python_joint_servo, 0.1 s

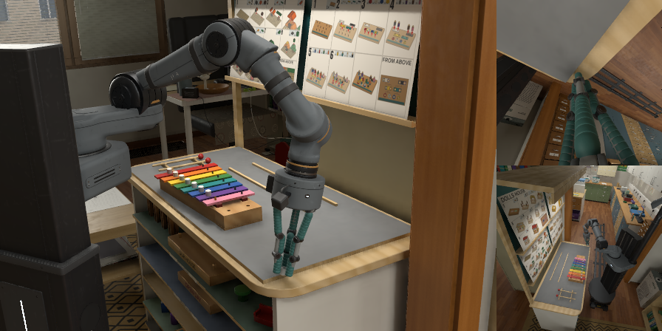R joints 33 62 58 82 -30 55 -140, 96 -484 36, -18 13 -98, 64 -74 -21, 14. Torso joints 763. Base. Camera -839 -883 586, 85 43 -31, 44 -90 -4
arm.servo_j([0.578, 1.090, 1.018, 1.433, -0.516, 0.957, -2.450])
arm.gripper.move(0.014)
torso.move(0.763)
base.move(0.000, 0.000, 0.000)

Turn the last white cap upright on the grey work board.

arm.servo_j([0.589, 0.969, 1.067, 1.379, -0.689, 1.113, -2.373])
arm.gripper.move(0.008)
